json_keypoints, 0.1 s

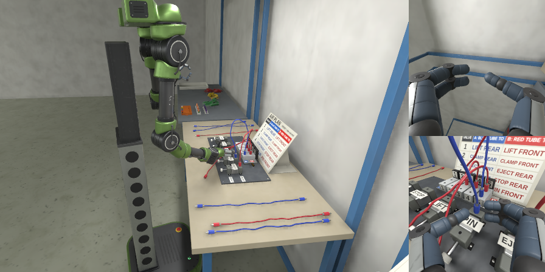R 489 -17 110, 94 24 -25, 28 -95 14, 23, tips 0 -21 129, 12 20 131, -12 19 131. L 429 582 541, 96 -17 21, 22 3 -97, 24, tips 0 21 129, 12 -20 130, -12 -20 130. Base. Camera -149 -1193 804, 33 85 -40, 93 -36 0
{"right": {"points": [376.3, -45.9, 140.6, 482.8, 3.1, 107.3, 494.8, -37.7, 113.1], "thumb": [0.0, -20.6, 129.4], "index": [11.5, 19.5, 130.5], "middle": [-11.5, 19.3, 130.5]}, "left": {"points": [313.3, 602.4, 515.6, 433.6, 582.7, 520.0, 423.8, 581.5, 562.7], "thumb": [0.0, 21.2, 129.5], "index": [11.5, -20.0, 130.3], "middle": [-11.5, -19.5, 130.4]}, "base": [0.0, 0.0, 0.000]}

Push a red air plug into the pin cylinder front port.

{"right": {"points": [349.9, -60.8, 168.0, 447.1, -4.8, 120.3, 462.7, -45.0, 124.6], "thumb": [0.0, -21.0, 129.2], "index": [11.5, 19.9, 130.4], "middle": [-11.5, 19.6, 130.4]}, "left": {"points": [313.2, 602.6, 515.5, 433.5, 582.8, 520.0, 423.8, 581.7, 562.6], "thumb": [0.0, 21.2, 129.4], "index": [11.5, -20.4, 130.2], "middle": [-11.5, -19.7, 130.2]}, "base": [0.0, -0.1, 0.000]}
